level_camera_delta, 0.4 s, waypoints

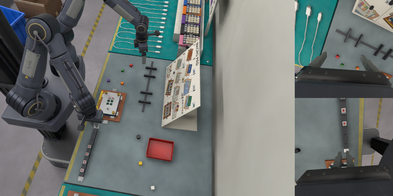R -242 1024 484, 0 100 1, -99 0 15, 13. L -9 985 921, 1 100 0, 18 -1 -98, 110. Base. Camera 1912, 2 85 53, 100 -2 0

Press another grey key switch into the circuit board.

R478510417499501501500 L500500500500500500500
